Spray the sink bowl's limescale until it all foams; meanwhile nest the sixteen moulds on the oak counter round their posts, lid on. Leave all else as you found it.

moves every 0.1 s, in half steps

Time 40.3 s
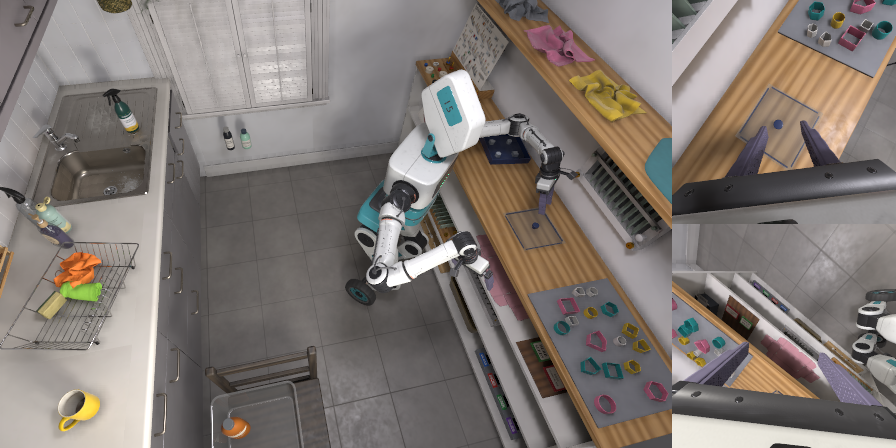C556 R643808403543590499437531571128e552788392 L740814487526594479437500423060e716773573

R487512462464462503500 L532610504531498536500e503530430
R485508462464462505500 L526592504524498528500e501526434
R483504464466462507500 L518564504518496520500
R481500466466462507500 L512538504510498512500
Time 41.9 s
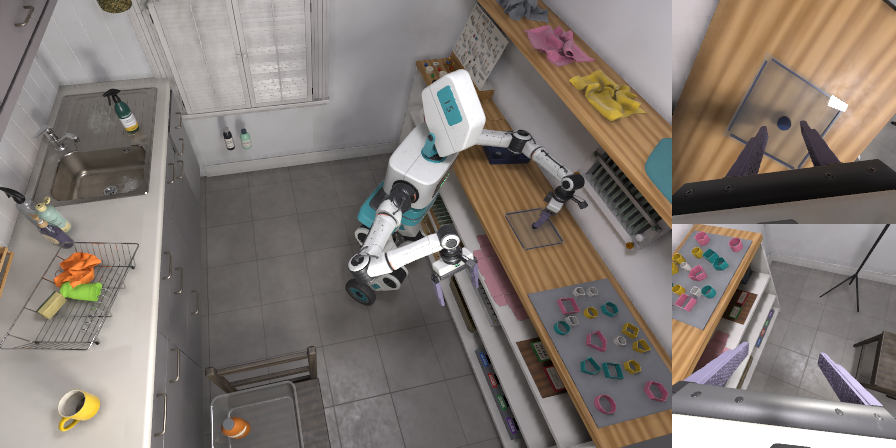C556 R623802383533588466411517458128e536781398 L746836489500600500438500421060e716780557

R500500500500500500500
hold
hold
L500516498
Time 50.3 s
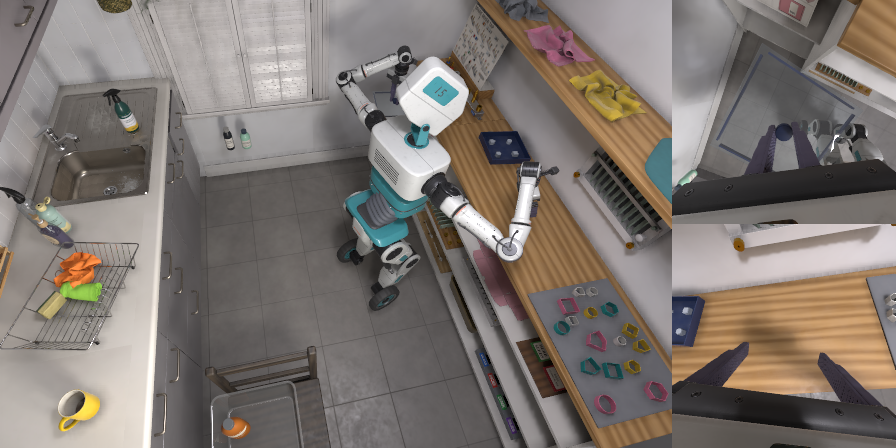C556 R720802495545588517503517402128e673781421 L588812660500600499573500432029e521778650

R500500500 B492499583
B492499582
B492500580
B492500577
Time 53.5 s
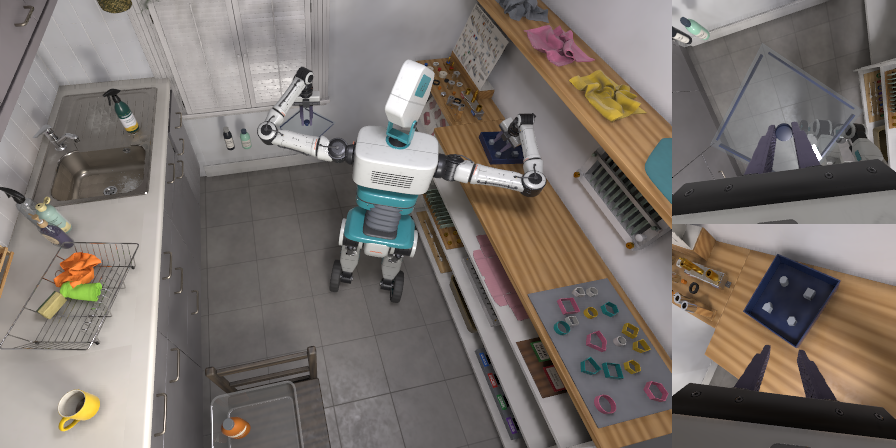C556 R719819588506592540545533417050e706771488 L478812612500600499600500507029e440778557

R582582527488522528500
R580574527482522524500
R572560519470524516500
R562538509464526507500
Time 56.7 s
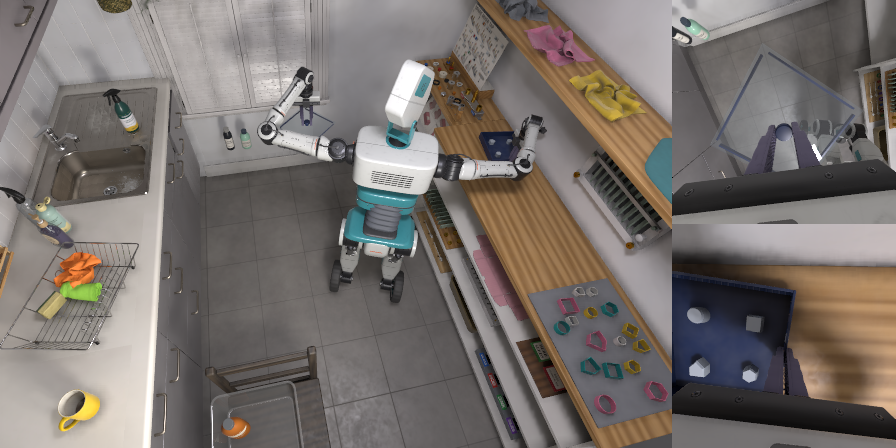C556 R745848590500600499508499400004e711789524 L478812613500600499600500507029e440778557

R482420474502504500500
R457412441504508500500
R439422413504510502500
R432438399502510502500
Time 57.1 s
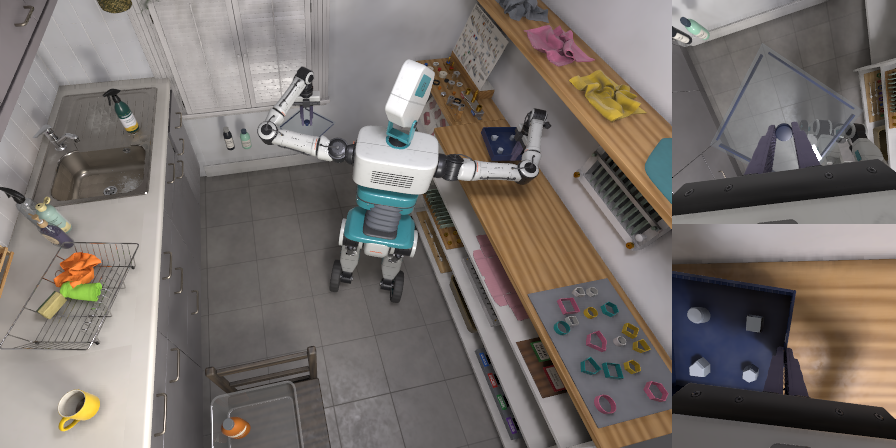C556 R737832579501600500503500400004e712782510 L478812613500600499600500507029e441778557

R428450393e474444374
R426456391e462450377
R424462391502494504500e450458379
R424466389502486504500e438464383
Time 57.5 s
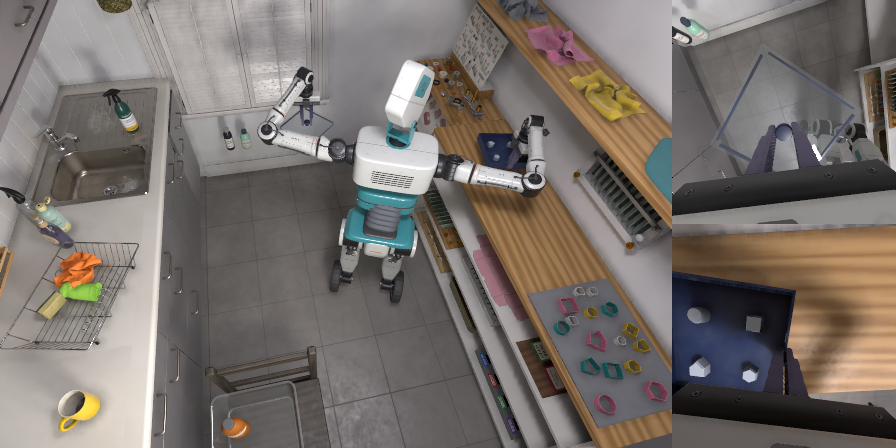C556 R722822556501600499502499400004e704771484 L478812612500600499600500507029e441778557

R430476399502472502500
R437486415502456502500e431476411
R451500443502448502500e445482437
R464510473502444502500
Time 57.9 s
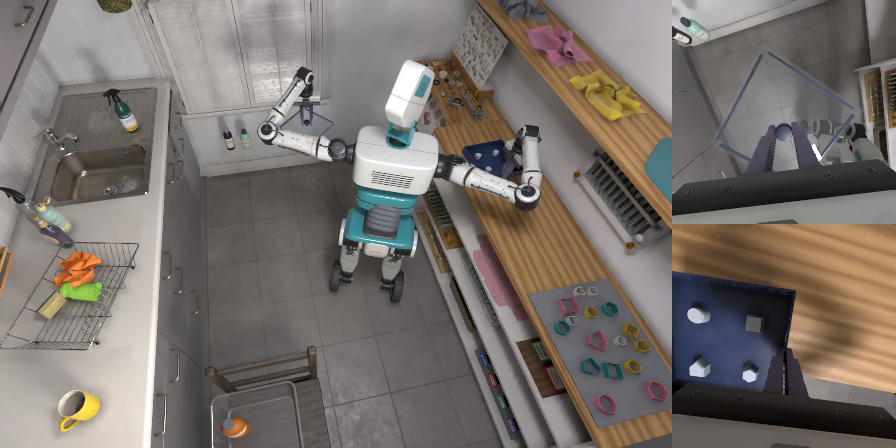C556 R708820537500600499532499405004e691766466 L478812612500600499600500507029e441778557

R476520504502444502500
R482524524502444502500
R479528542502444502500
R475530556504444502500
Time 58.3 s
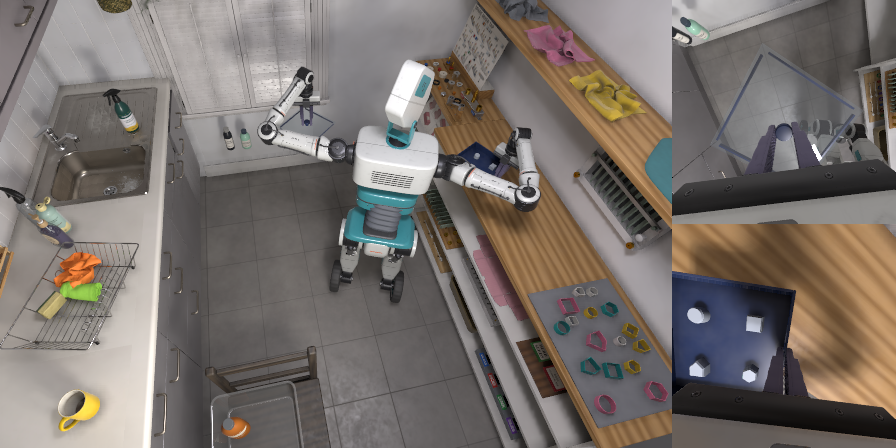C556 R704825541500600499569499428004e694768468 L478812612500600499600500507029e441778557

R467530576504446502500
R457530593504448502500
R444528607504452502500
R434522611504460504500
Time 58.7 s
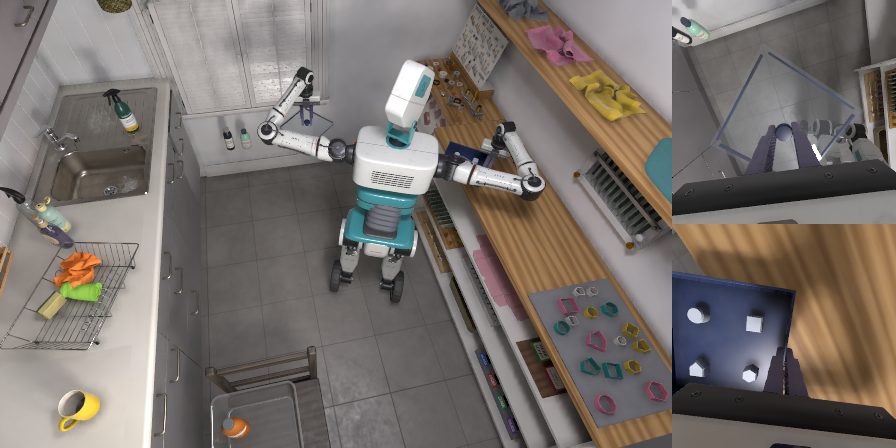C556 R695832560501600499592499460004e706773487 L478812613500600499600500507029e441778557

R422516609502472504500
R414508607502482504500
R408500603e510548652
R403494597e490536650
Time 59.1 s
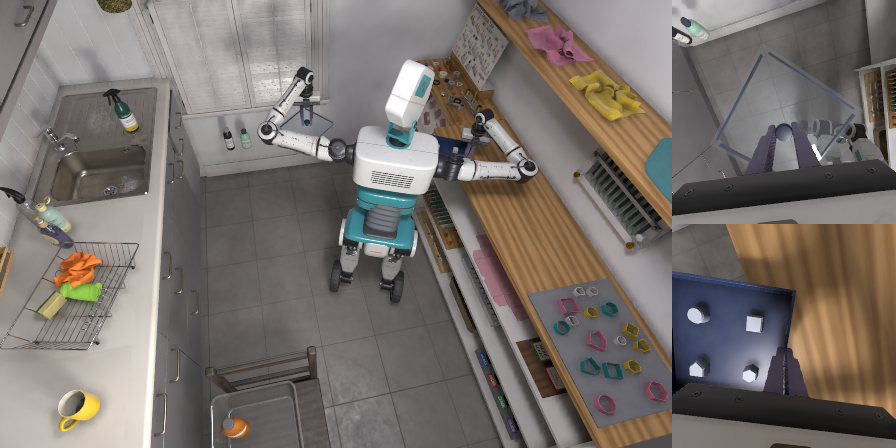C556 R677835583501600499597499474004e712785520 L478812613500600499600500507029e441778557

R397490590502502504500e476528644
R391488584502508506500e462512635
R389482580504512504500e452480625
R387478576504516504500e444454615
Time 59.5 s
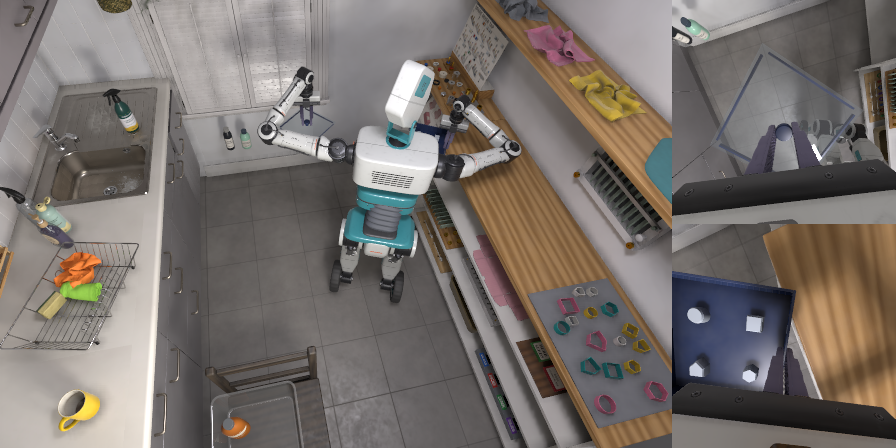C556 R654833602502600499595498468004e704786551 L478812613500600499600500507029e441778557

R385476572502520506500e436446603 Le500500502
R387474566502524506500e429456593
R397476558504524506500e427472579
R411478547504522506500e437472559
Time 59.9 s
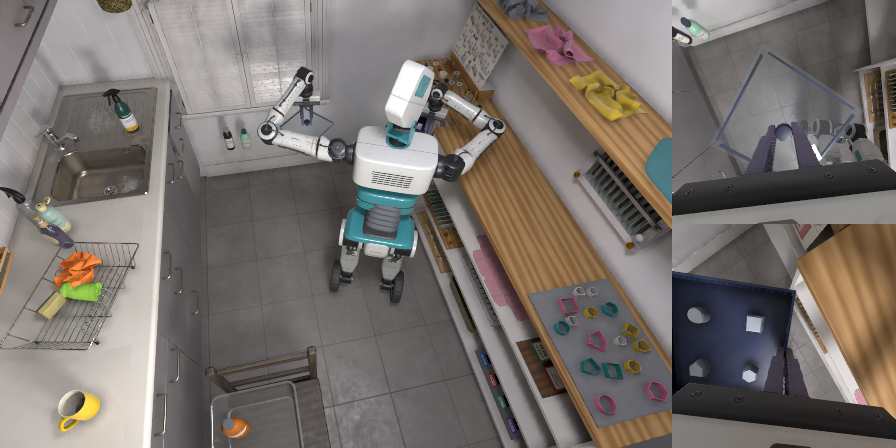C556 R630828616502600499588498452004e688777573 L478812613500600499600500507029e441778557

R427480539504518506500e445466543
R439482533504516506500e453476533
R458490523502512504500e468490522
R480492512e488494508
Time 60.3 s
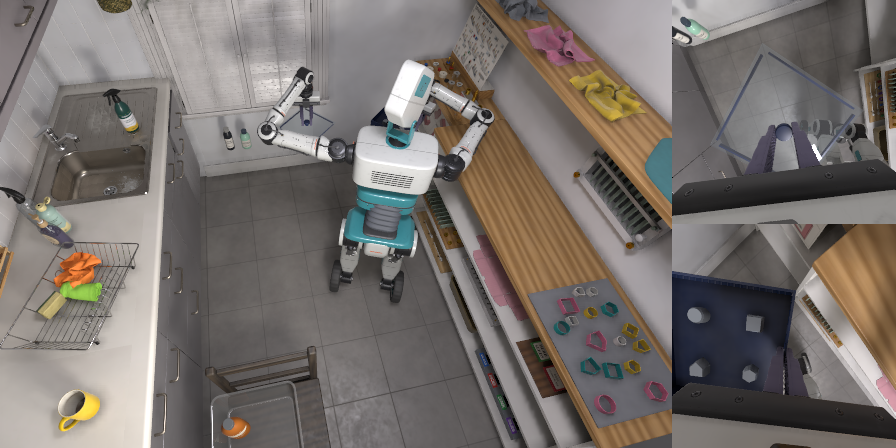C556 R617825624501600499581499441004e677772581 L478812613500600499600500508029e441778557

hold
hold
R500498500502500504500
R498496500
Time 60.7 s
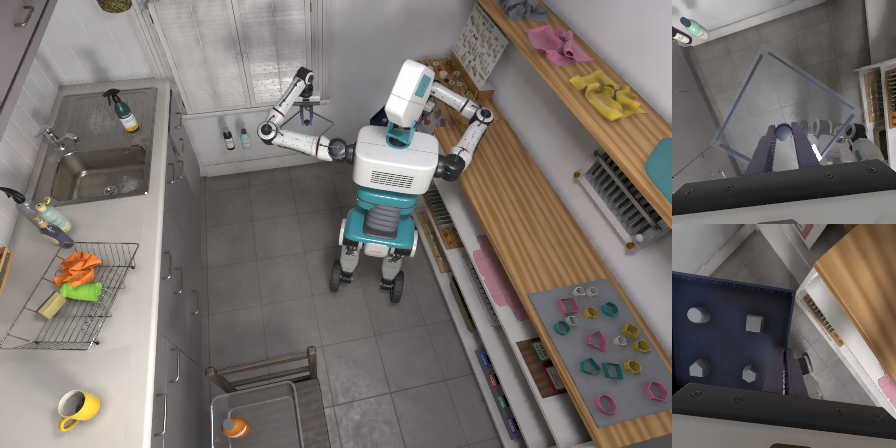C556 R617825624500600500581499441004e676772581 L478812613500600499600500507029e440778557

hold
hold
hold
B497500503
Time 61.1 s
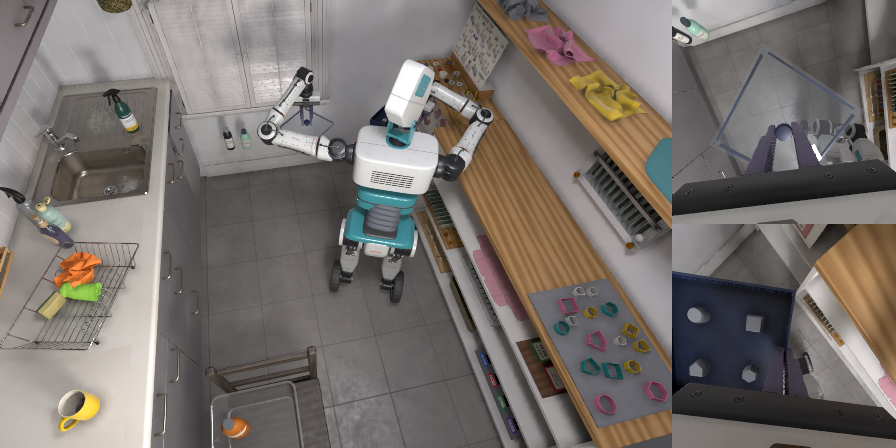C556 R617825624500600500581500441004e676772581 L478812613500600499600500507029e440778557

B490500511
B479500524
B468499536
R496494496504498502500 L496498494 B458498547
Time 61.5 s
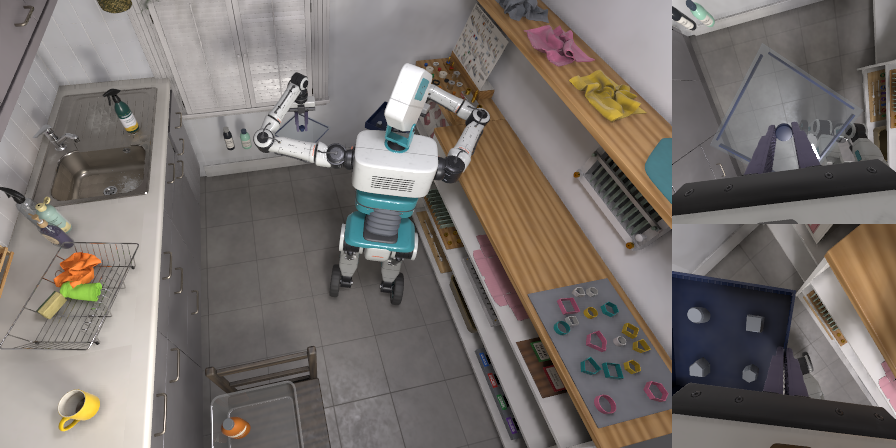C556 R608825619500600499584499447004e671772579 L471813598500600499599500514029e437778540

B449497557
R498496498 B443497565
R498496498502500504500 L500496496 B438496570
R498496500 B435496573
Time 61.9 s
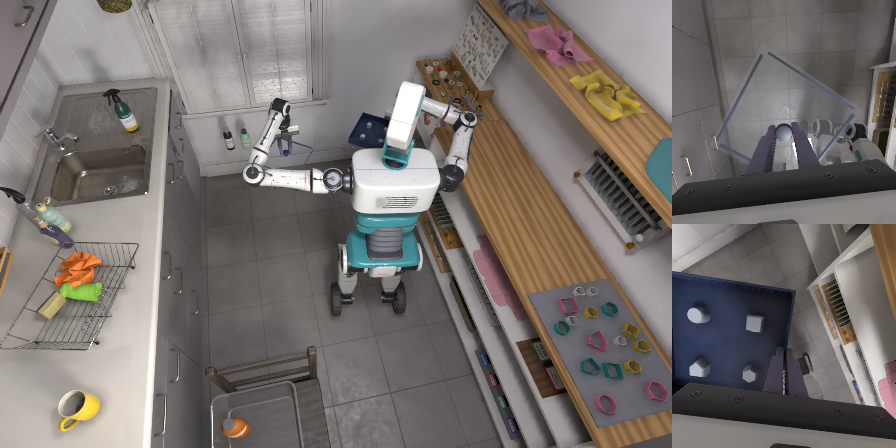C556 R585825599500600500593500464004e655772573 L454813553501600499595500533029e432778489

B434495574
B435495574
B438496571
B443497565
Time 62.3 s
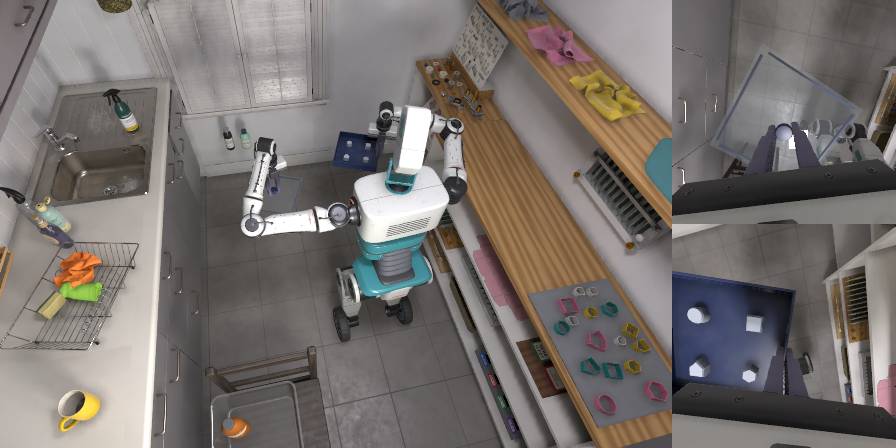C556 R565825571500600500599500486004e638772561 L447812497501600500585500553029e440778430

B449497558
B457497549
B467498538
L500500504 B477499526
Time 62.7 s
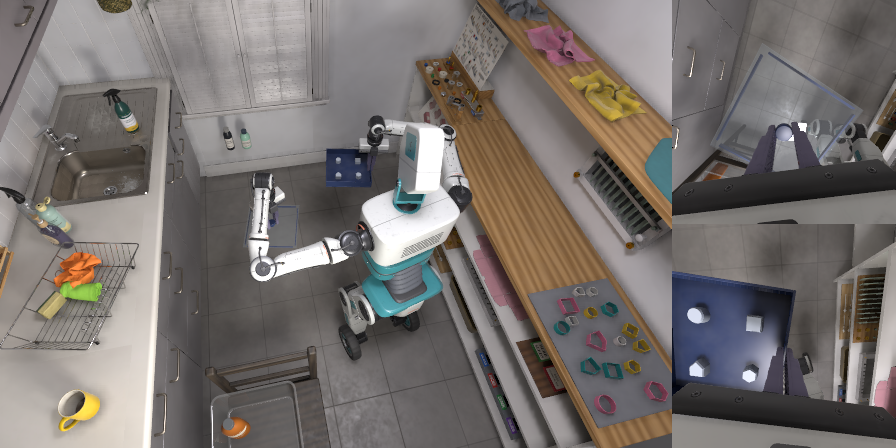C556 R554825550500600500600500501004e628772551 L450812458500600500576500565029e453778391

R500500504 B488500514
R502498504500500502500 L500500504 B495501502
B492501491
B482500480
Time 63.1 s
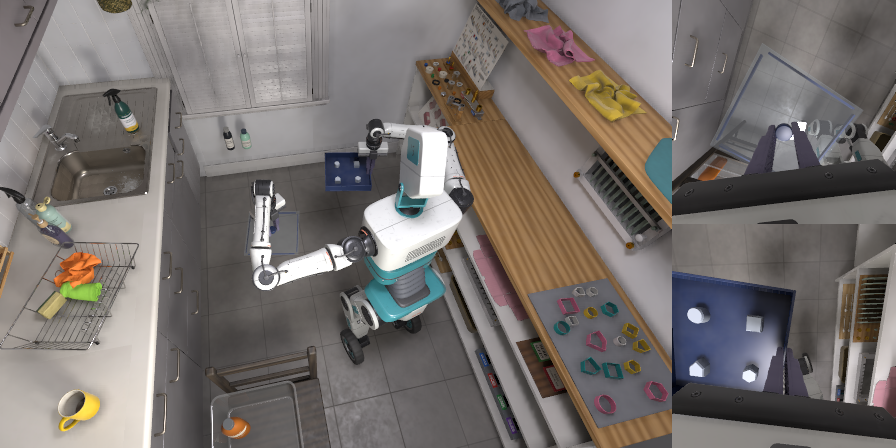C556 R554825546501600500600499503004e629772548 L451812453501600500575500567029e455778386

L504496496 B472500471
R504494496 L504494498 B463501462
B454502454
R500496498500502504500 L500498500 B447503447
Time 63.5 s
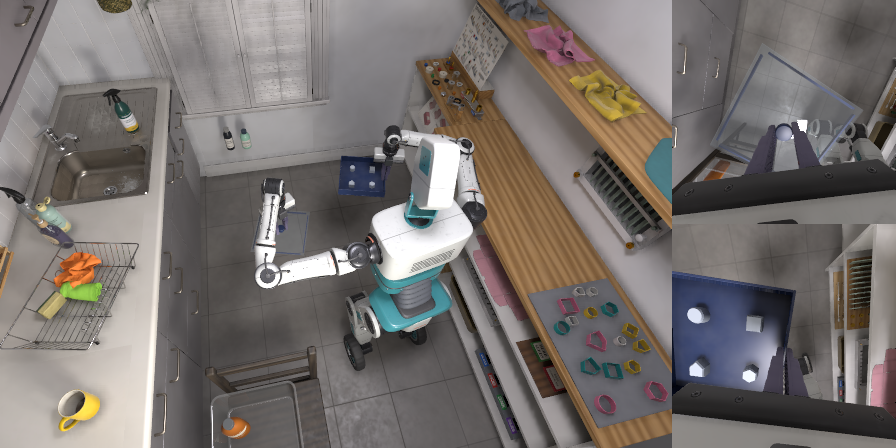C556 R574825535501600500600499492004e648772528 L461812455501600499582500557029e457778387

L502498498 B442503441
R500496498500500504500 B438504436
B434504432
B432504430
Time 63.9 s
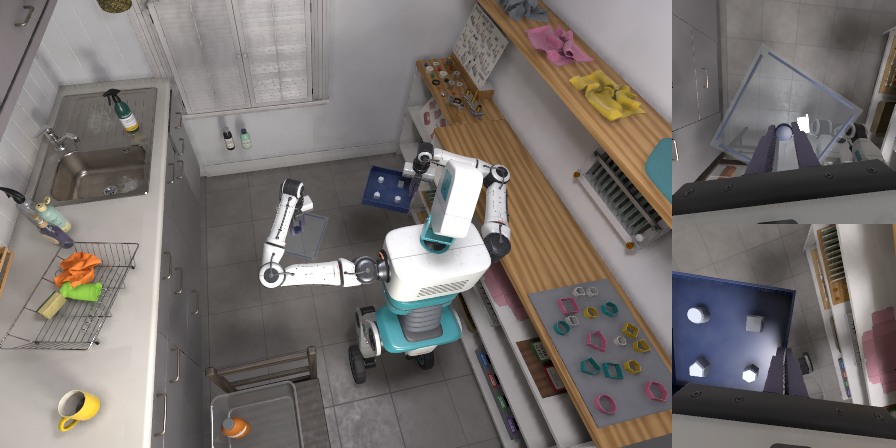C556 R600825514500600500597500475004e675772490 L475812454500600499590500543029e461778388

B431504430
L500498500 B432505431
B435505432
B439504436
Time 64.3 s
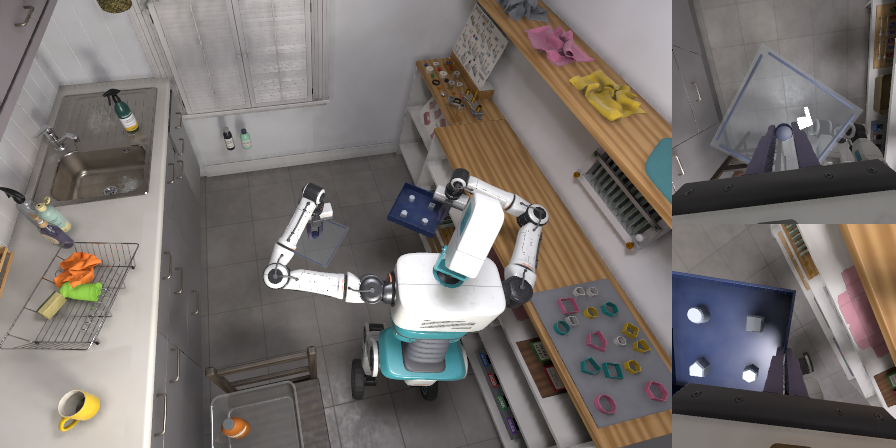C556 R631825476500600500588500452004e696772442 L495812448500600499598500521029e465778388

B443503441
B449502447
B456502454
L498500500 B464502463
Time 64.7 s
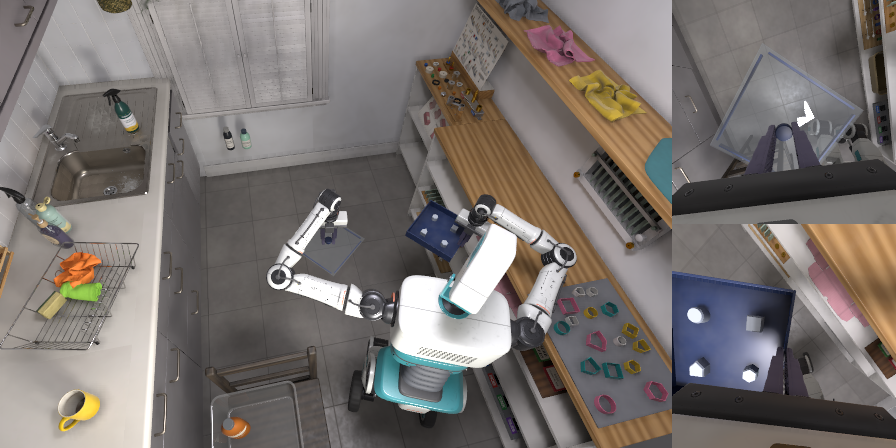C556 R646825447500600500579500439004e705772402 L508812441500600499600500504029e468778387

R498498504500500502500 B472501472
B482500481
R498498502 B491500490
L500500500 B500500494
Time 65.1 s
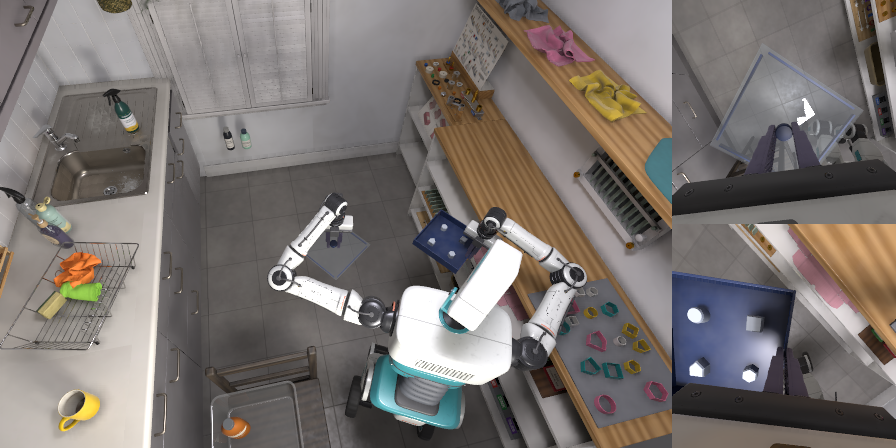C556 R651825435500600499575500434004e706772387 L512812438500600499600500498029e469778387

B508500488
B514499475
L504498502 B520499463
L504498502 B525499452
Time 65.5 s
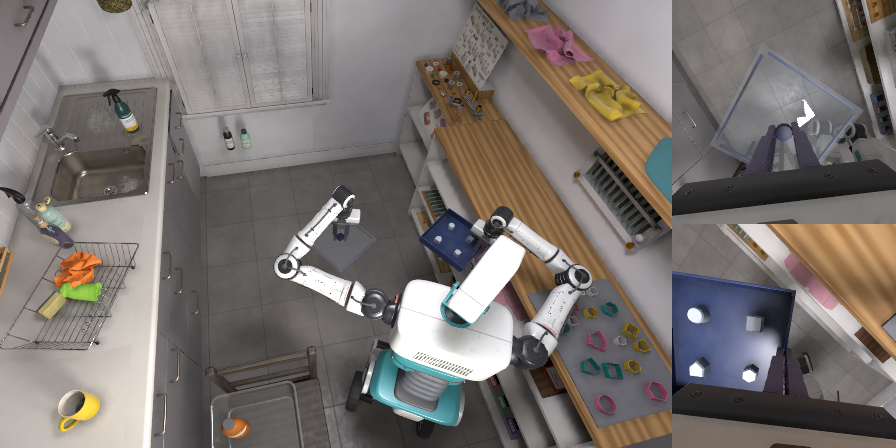C556 R659825437500600499570500429004e711772385 L521812449500600499600500491029e475778400

B530499443
R500498500 B534498435
R502498500 L502498500 B537497430
B539497426
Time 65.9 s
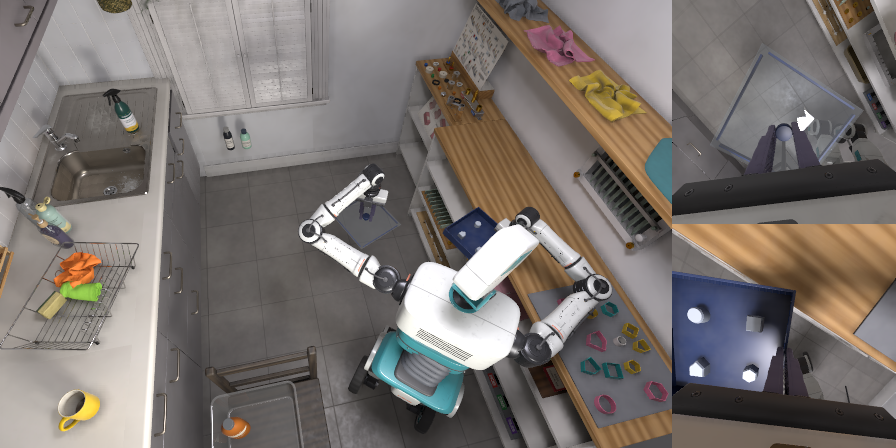C556 R684825437500600499555500417004e725772376 L550812475500600499596500472029e495778436

B540497424
B540497423
B539497425
R500496498 B538498429
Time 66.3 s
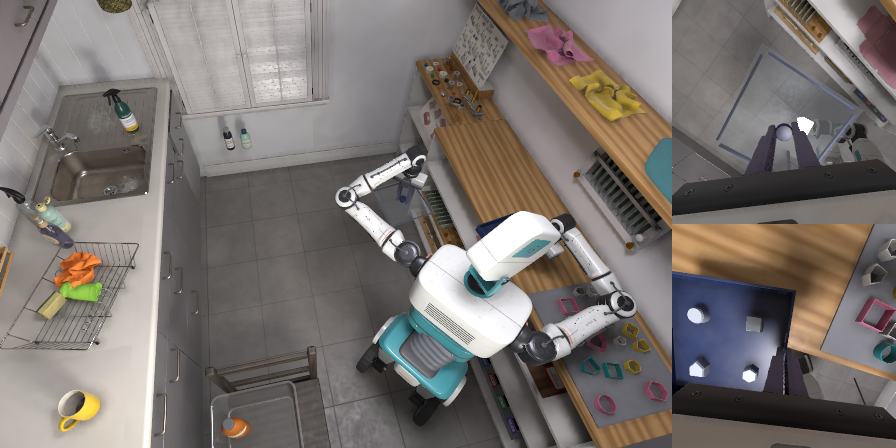C556 R712825430499600499535500406004e738772361 L591812498499600499587500451029e529778473

B535498435
B531498442
B526498451
R498496502 B520499461
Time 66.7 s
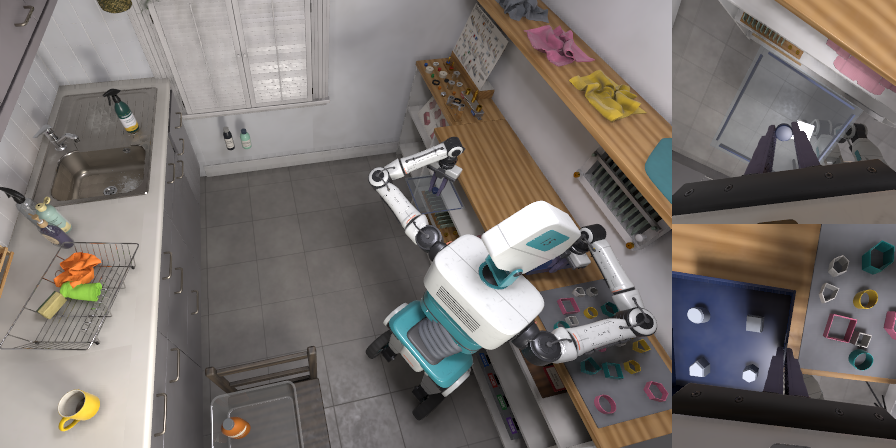C556 R733825420499600500517500401004e746772348 L626812509499600499577500436029e560778496

B514500472
L496498500 B508500484
R496496502 L494498500
hold
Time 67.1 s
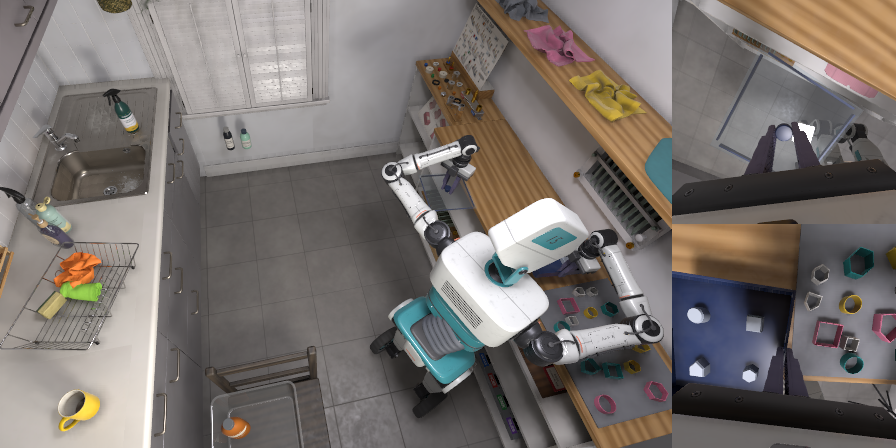C556 R739825417499600499512500401004e748772344 L637812511499600499573500432029e571778501

hold
hold
hold
R496526502504494500500
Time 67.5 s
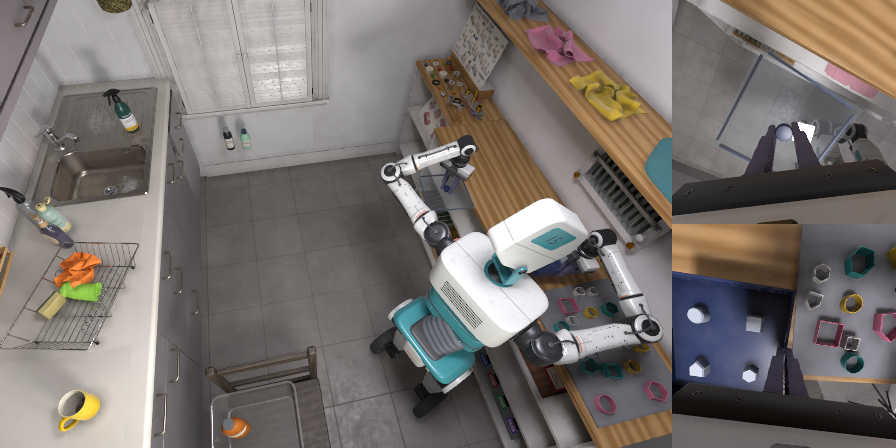C556 R738825417499600499512500401004e748772344 L636812511500600499573500432029e570778501

R490558506504488500500
R490576506502488500500
R492576506504490500500
R494562504
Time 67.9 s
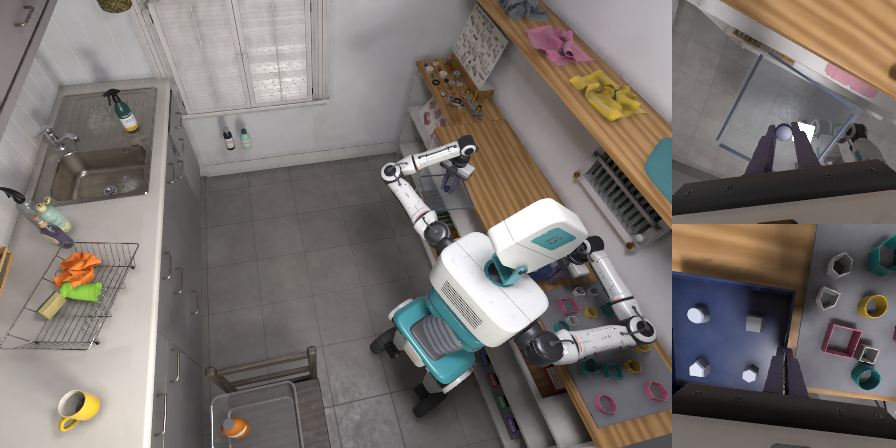C556 R737841418500600500520500402004e748779344 L637812511500600499573500432029e570778501

R498544502504498500500
R500530502
R498522500
R500512500
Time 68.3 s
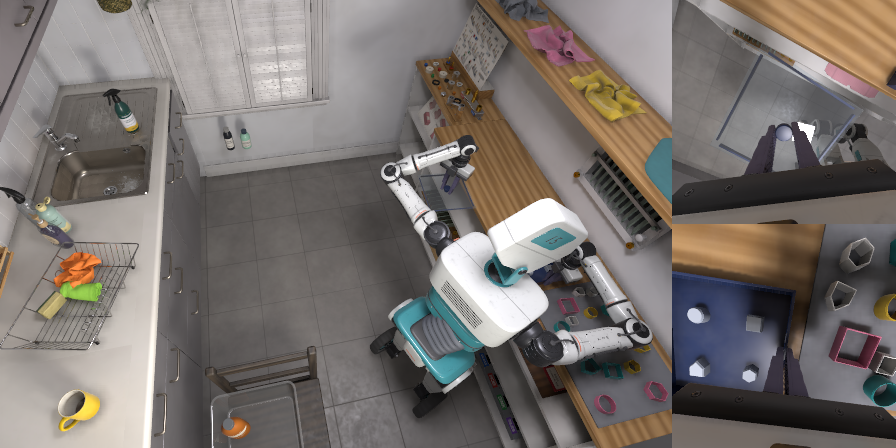C556 R736849418500600500521500402004e748784344 L637812511499600499573500432029e570778501

hold
R500500500
hold
hold
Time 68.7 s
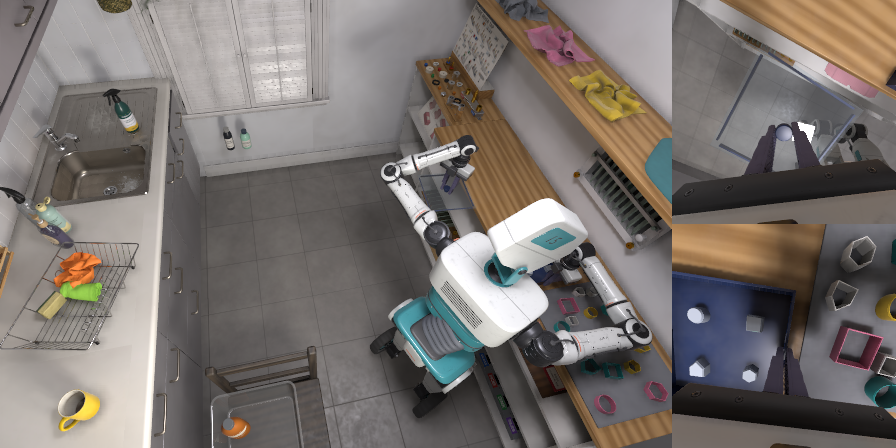C556 R737849418500600500521500402004e748784344 L636812511500600499573500432029e570778501

R500496500
hold
hold
hold
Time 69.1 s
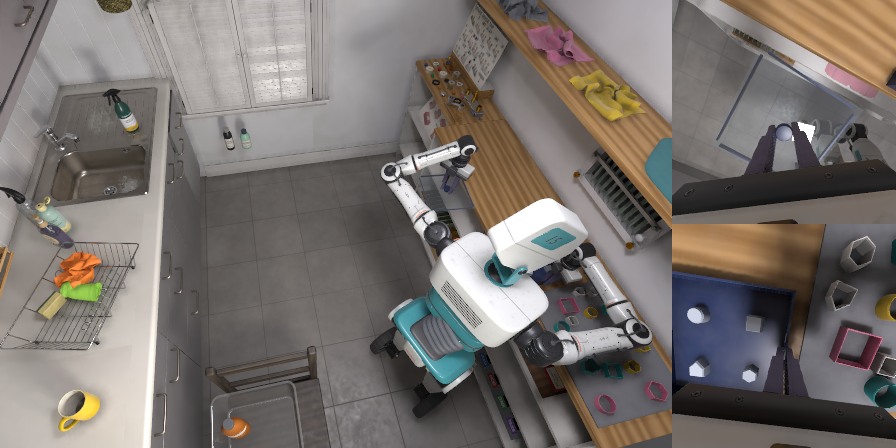C556 R737849418500600500521500402004e748784344 L637812511499600499573500432029e570778501

R500500500500500500536
hold
hold
hold
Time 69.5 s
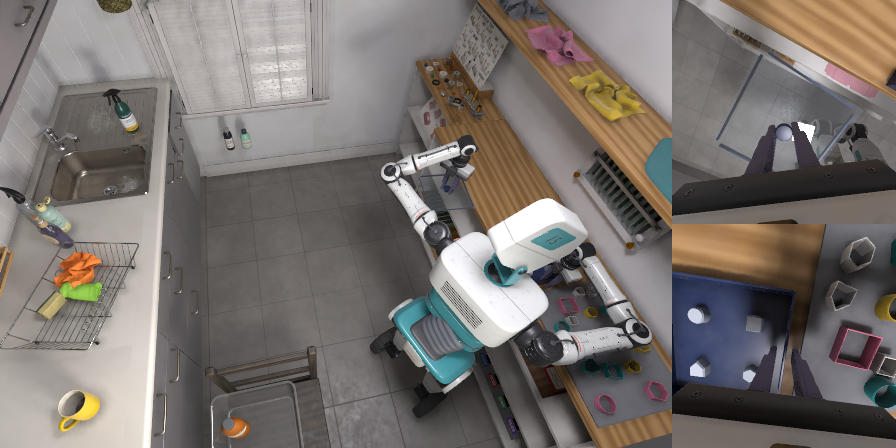C556 R737849418500600500521500402038e748784344 L636812511500600499573500432029e570778501

hold
hold
R500488500
R500456500
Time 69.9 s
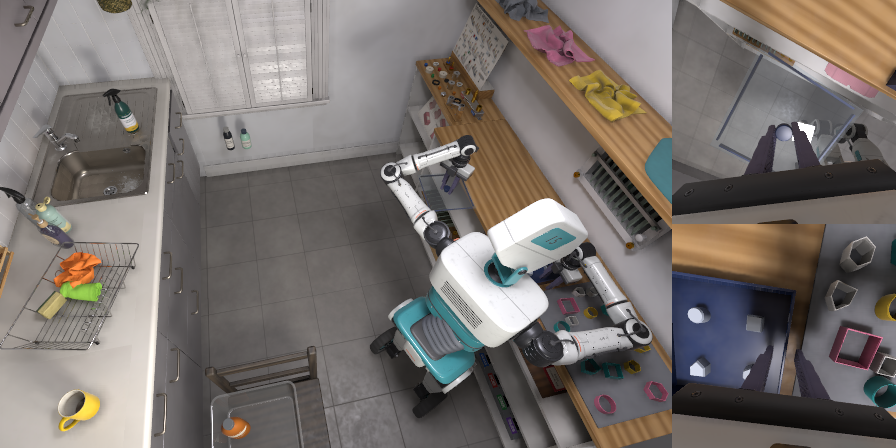C556 R737848418500600500521500402040e748783344 L637812511500600499573500432029e570778501

R512430486500500492500
R541428455500502476500
R565438423501502464500
R577450403505498464500
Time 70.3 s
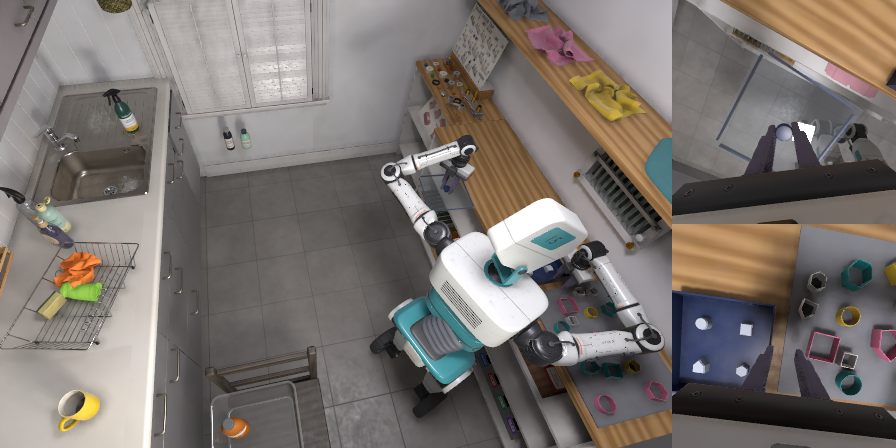C556 R744834409516599501520498402040e749775335 L636812511500600499573500432029e570778501

R578454395510496468500
R570450391512494474500
R556444389510494482500
R540436389510496488500
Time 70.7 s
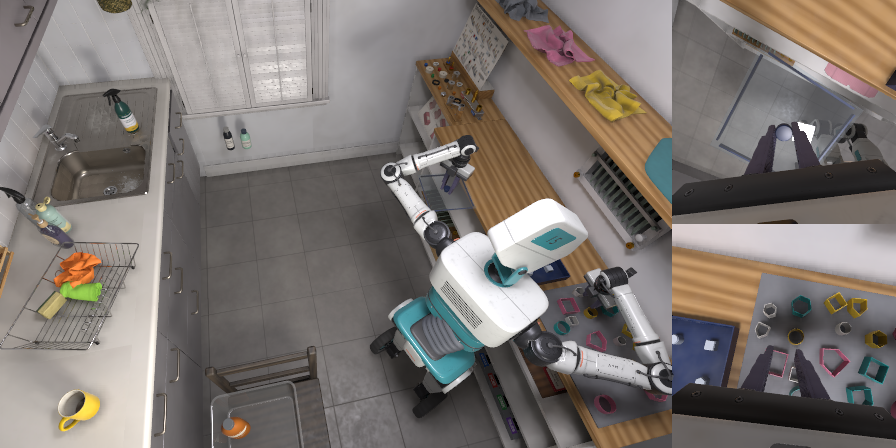C556 R758824389533594510524502403040e744773305 L637812511500600499573500432029e570778501

R526432394508498492500
R511434406504502496500
R501442424502504498500
R497456446
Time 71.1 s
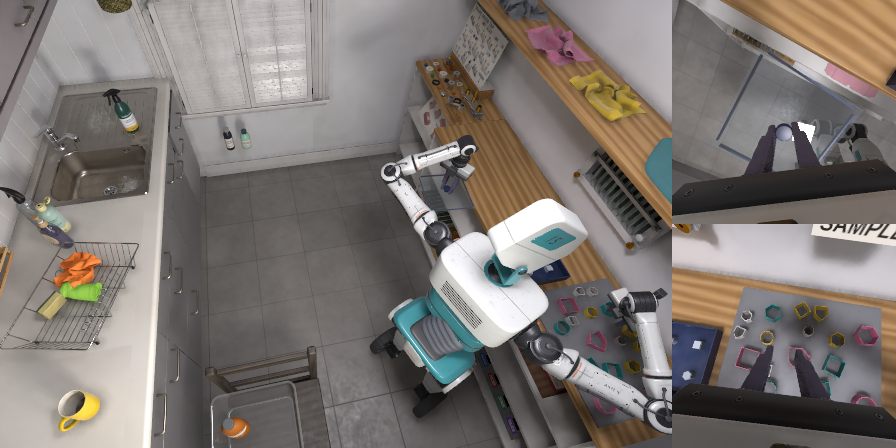C556 R763810367538591516525506403040e733774284 L636812511500600499573500432029e570778501

R497474466
R500488486
R500498496
R500500500
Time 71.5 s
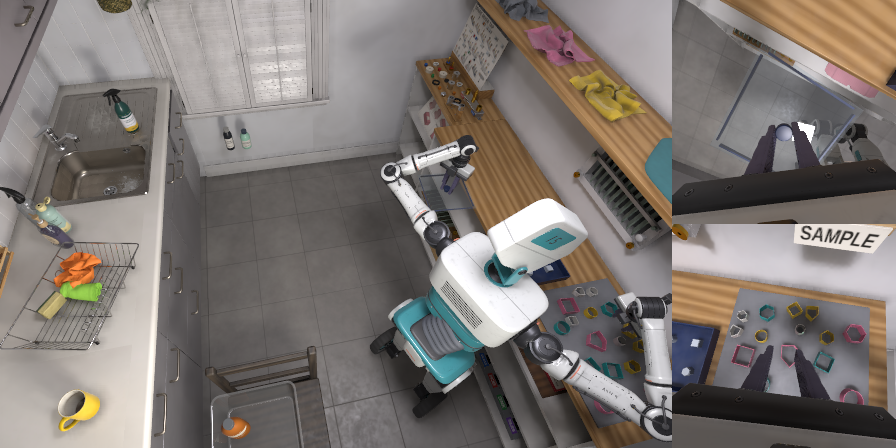C556 R762805361539591516524506403040e731774282 L636812511500600499573500432029e570778501

hold
hold
R518520498494496504500
R538544493490490508500
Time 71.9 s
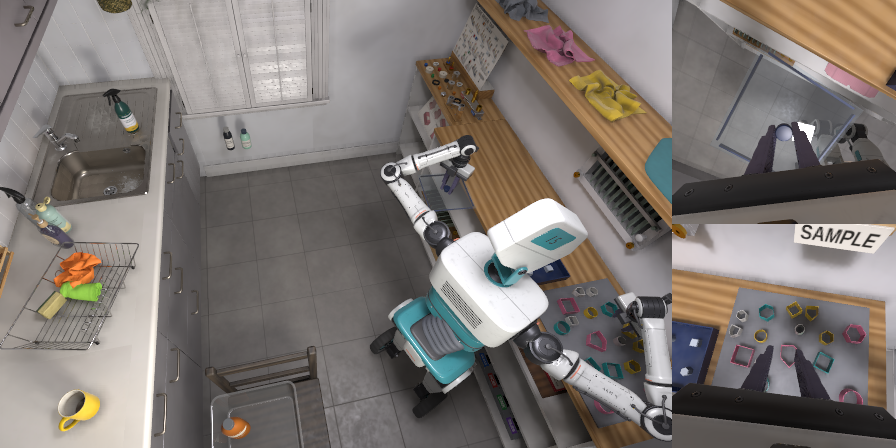C556 R764806361538592514525505403040e732774282 L636812511500600499573500432029e570778501

R558564489488484514500
R568576487488480518500
R568582489488478520500
R566580489490480518500
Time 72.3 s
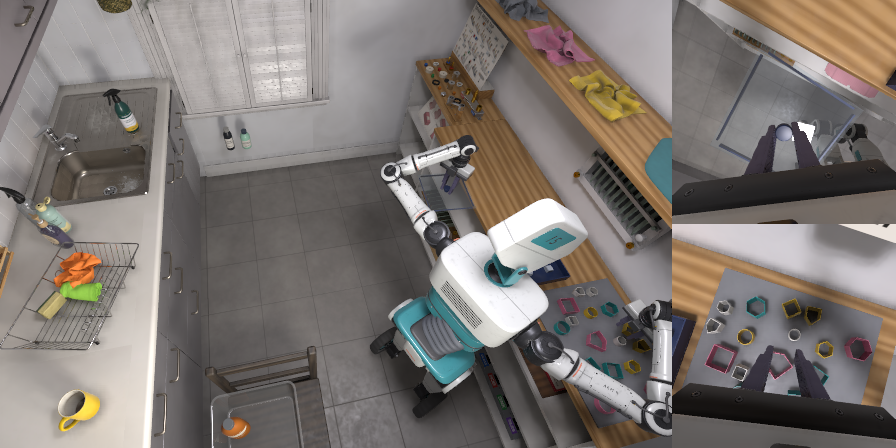C556 R777822358523597510538500408040e734777285 L637812511500600499573500432029e570778501

R556572491494484514500
R544562493496488508500
R532546494496492506500
R520530496496494504500
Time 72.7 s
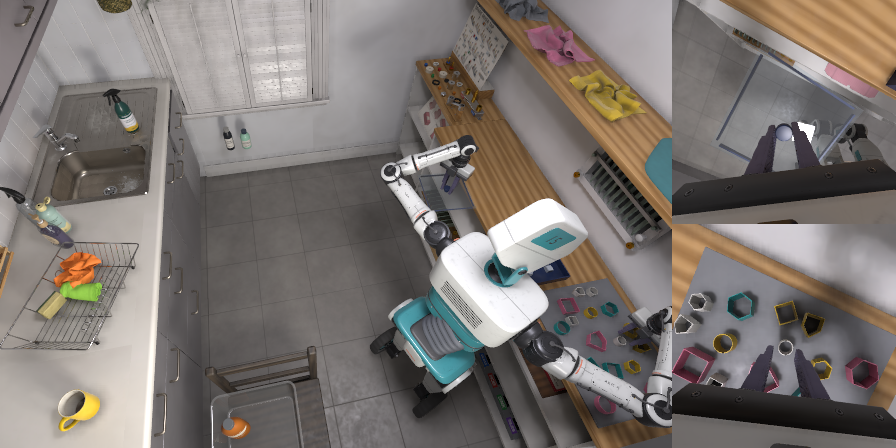C556 R787836357514599507547500412040e737780290 L636812511500600499573500432029e570778501

R510514498
R504504500
hold
hold
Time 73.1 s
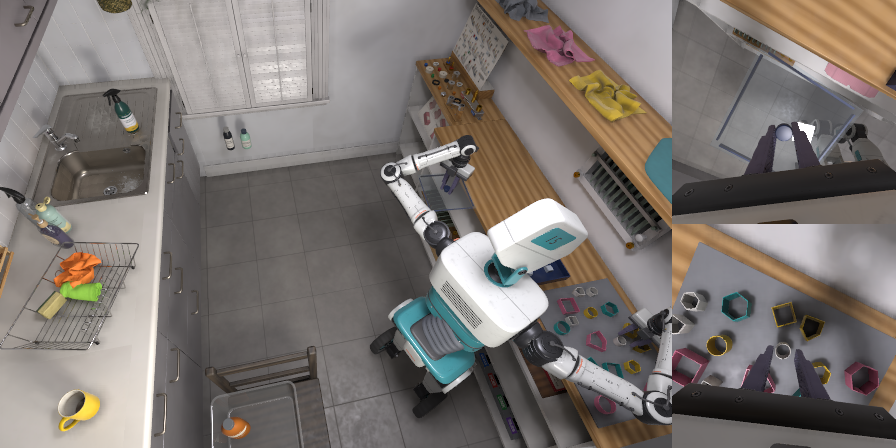C556 R789838356513599506548499412040e738781291 L636812511500600499573500432029e570778501

hold
R500522502502500500500
R500542502
R500546500
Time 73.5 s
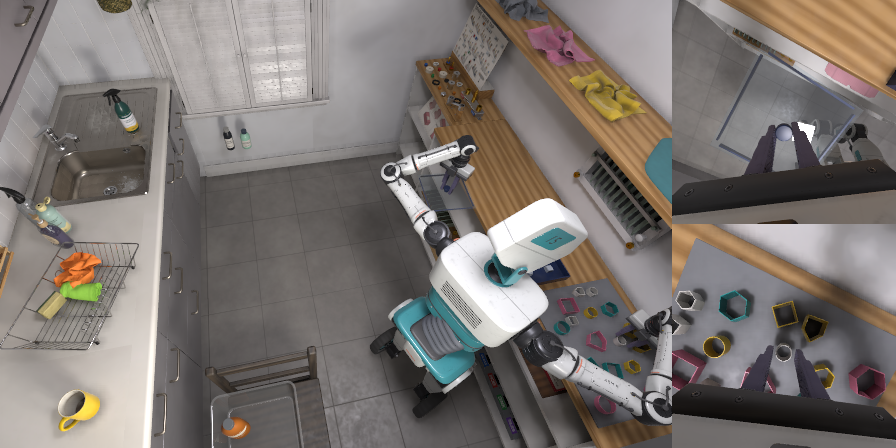C556 R789842357513599507548500412040e738782290 L636812511500600499573500432029e570778501

R500538500
R498522500
hold
R500500500
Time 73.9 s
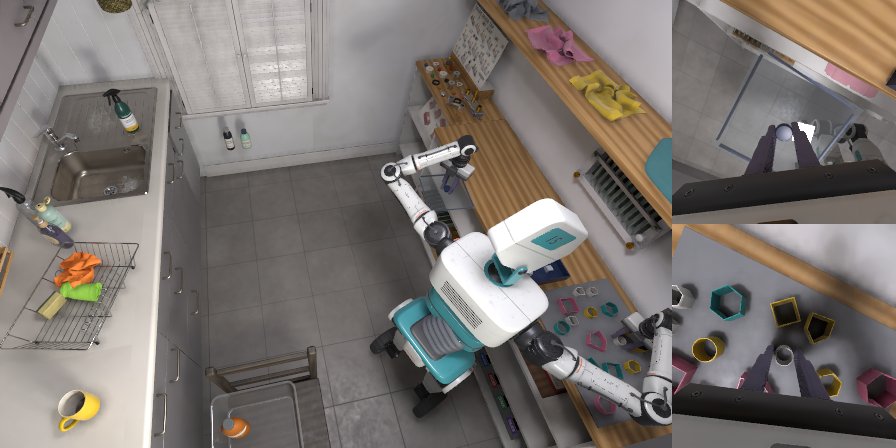C556 R789847357513599507548500412040e737783290 L637812511500600499573500432029e570778501

hold
hold
R500500500500500500490
hold
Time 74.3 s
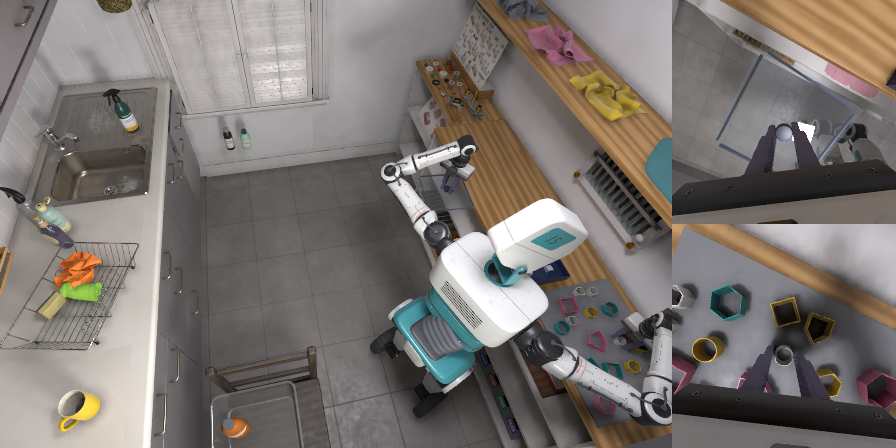C556 R789847357513599507548500412040e737784290 L636812511500600499573500432029e570778501

hold
hold
hold
hold
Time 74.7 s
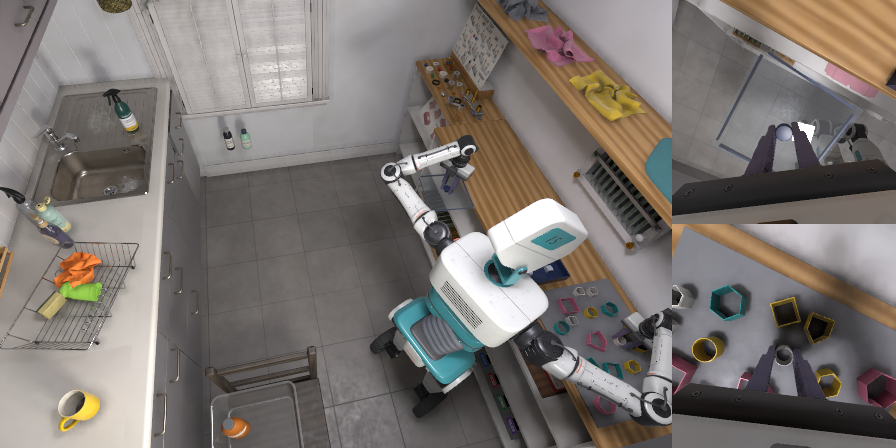C556 R789847357513599507548500412032e737784290 L636812511500600499573500432029e570778501

R500482502
R498450504500500500496
R486436528
R467446570
